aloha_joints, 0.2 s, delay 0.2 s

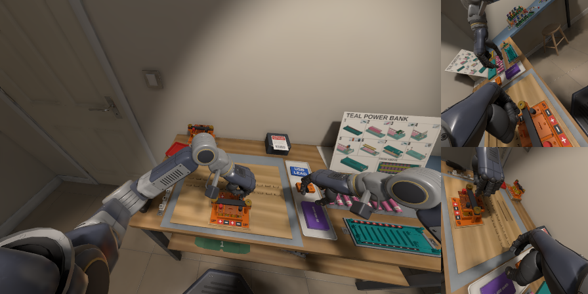R joints 89 73 -81 120 86 -69 -11, 392 -262 1006, 0 0 -100, 79 62 0, 31, tips 14 24 124, 24 70 126, 7 69 125, -10 40 66, -21 39 59. L joints 24 54 -65 107 70 -85 -17, 374 -29 988, 0 0 -100, -7 100 0, 0, tips 22 -45 81, 17 -49 125, 6 -44 74, -10 -40 67, -22 -39 60. Torso joints 598. Base. Camera 115 9 1464, 72 9 -69, 13 -99 0
[0.425, 0.940, -1.126, 1.875, 1.214, -1.488, -0.305, 0.00, 0.022, -0.045, 0.081, 0.017, -0.049, 0.125, 0.006, -0.044, 0.074, -0.010, -0.040, 0.067, -0.022, -0.039, 0.060, 1.556, 1.273, -1.416, 2.094, 1.498, -1.209, -0.184, 0.32, 0.014, 0.024, 0.124, 0.024, 0.070, 0.126, 0.007, 0.069, 0.125, -0.010, 0.040, 0.066, -0.021, 0.039, 0.059, 0.598, 0.000, 0.000, 0.000]

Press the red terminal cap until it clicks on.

[0.644, 0.849, -1.188, 1.981, 1.235, -1.531, -0.412, 0.00, 0.021, -0.045, 0.080, 0.018, -0.048, 0.125, 0.006, -0.044, 0.074, -0.010, -0.039, 0.067, -0.022, -0.039, 0.060, 1.555, 1.275, -1.414, 2.094, 1.501, -1.210, -0.184, 0.32, 0.014, 0.024, 0.124, 0.024, 0.070, 0.125, 0.006, 0.069, 0.125, -0.010, 0.040, 0.066, -0.021, 0.039, 0.058, 0.597, 0.000, 0.000, 0.000]
